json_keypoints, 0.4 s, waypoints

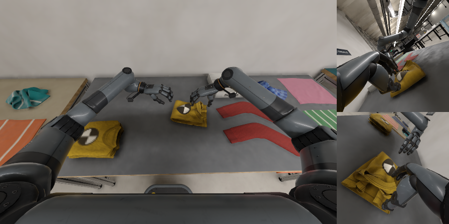R 574 -193 861, 0 1 -100, 15 99 2, 80, tips 17 -2 124, 28 94 125, 6 95 124, -17 95 121. L 573 11 890, -10 -65 -75, 14 74 -66, 42, tips 17 -17 124, 26 -76 124, 6 -76 125, -15 -76 121. Base. Head 0 52. Camera 125 0 1357, 62 0 -79, 0 -100 0
{"right": {"points": [573.0, -194.4, 980.7, 566.1, -242.0, 860.0, 581.1, -143.4, 861.5], "thumb": [16.9, -1.7, 123.6], "index": [27.9, 94.4, 124.9], "middle": [5.6, 94.7, 124.2], "ring": [-16.9, 94.6, 120.9]}, "left": {"points": [585.3, 89.4, 979.8, 577.3, 34.1, 869.1, 568.7, -11.8, 910.1], "thumb": [17.1, -17.3, 123.6], "index": [26.2, -75.8, 124.5], "middle": [5.6, -76.2, 124.7], "ring": [-15.2, -75.9, 120.9]}, "base": [0.0, 0.0, 0.000], "head": [-0.002, 0.908]}

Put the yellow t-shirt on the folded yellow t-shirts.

{"right": {"points": [573.4, -194.4, 968.8, 565.9, -244.3, 849.0, 580.4, -145.7, 848.6], "thumb": [17.1, -0.9, 123.6], "index": [28.1, 94.3, 124.9], "ring": [-16.6, 94.6, 120.8]}, "left": {"points": [588.5, 99.1, 954.6, 579.5, 36.6, 847.8, 571.2, -6.7, 892.2], "thumb": [16.8, -16.8, 123.3], "index": [26.3, -75.8, 124.4], "middle": [5.6, -77.0, 124.6], "ring": [-14.9, -75.5, 121.2]}, "head": [0.000, 0.908]}
